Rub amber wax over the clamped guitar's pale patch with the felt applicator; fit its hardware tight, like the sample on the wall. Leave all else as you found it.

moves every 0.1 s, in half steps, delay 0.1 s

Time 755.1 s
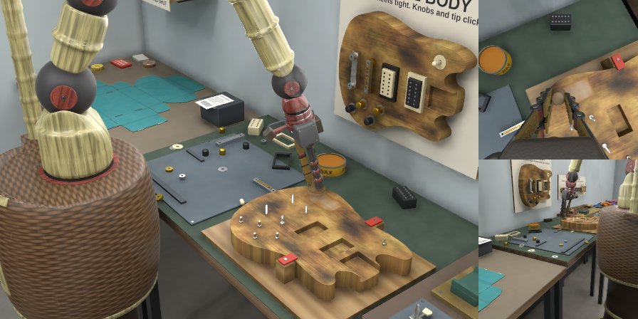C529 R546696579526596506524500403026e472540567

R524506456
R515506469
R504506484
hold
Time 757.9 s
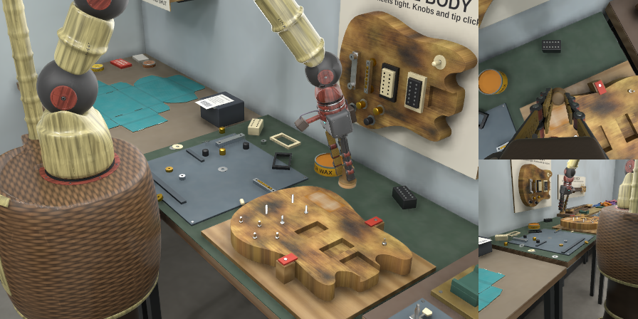C529 R564687575526596507523500403026e476542563

R509506521500498500500
R519518543500496500500
R530530560500494500500
R539542577498494499500
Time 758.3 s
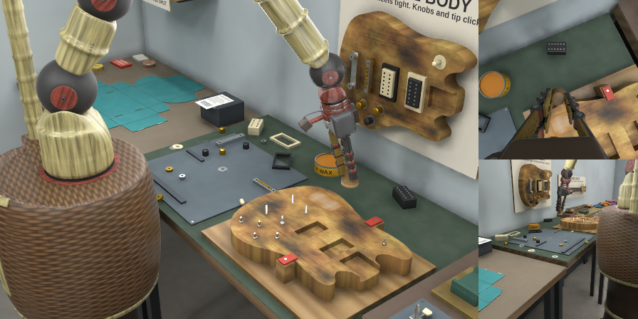C529 R567690581525596507525500403026e478544566

R543550586498494499500
R540552584501492498500
R535550572
R524542552502496497500
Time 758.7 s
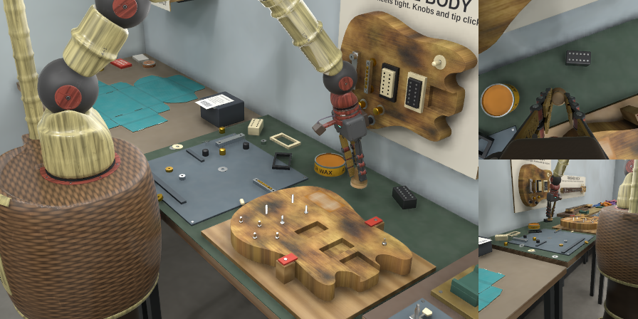C529 R577702599525597507530499405026e488557576

R514534533501496498500
R507522516
R503512504
R498504499
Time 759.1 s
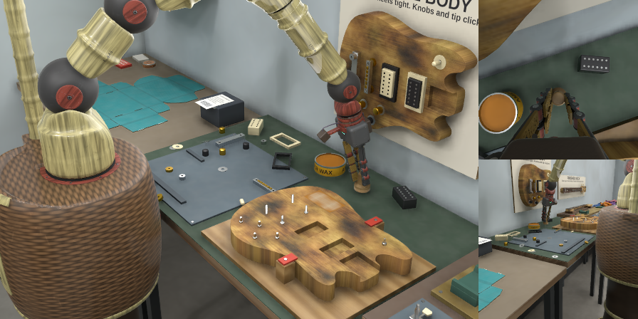C529 R580710605525597508532499405026e493565581

R498500499
hold
R498498499
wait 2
R498498499500500500516
